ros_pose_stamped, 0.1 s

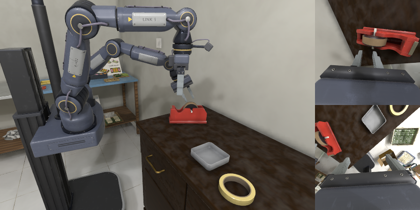R 460 -421 275, -1 0 -100, -48 -88 0, 110. L 643 -182 126, 46 -17 -87, -82 31 -49, 30. Base. Camera 171 -972 457, 31 87 -38, 94 -34 0
right_pose: {position: {x: 0.4600, y: -0.4205, z: 0.2749}, orientation: {x: 0.969, y: -0.247, z: -0.002, w: 0.001}}
right_gripper: {position: 0.1100}
left_pose: {position: {x: 0.6430, y: -0.1823, z: 0.1258}, orientation: {x: -0.549, y: 0.797, z: -0.207, w: 0.143}}
left_gripper: {position: 0.0305}
base: {forward: 0.0000, left: 0.0000, turn_left: 0.000}

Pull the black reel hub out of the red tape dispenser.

right_pose: {position: {x: 0.4600, y: -0.4207, z: 0.2749}, orientation: {x: 0.969, y: -0.247, z: -0.002, w: 0.001}}
left_pose: {position: {x: 0.6459, y: -0.1838, z: 0.0974}, orientation: {x: -0.550, y: 0.795, z: -0.209, w: 0.147}}
base: {forward: 0.0001, left: -0.0001, turn_left: 0.000}
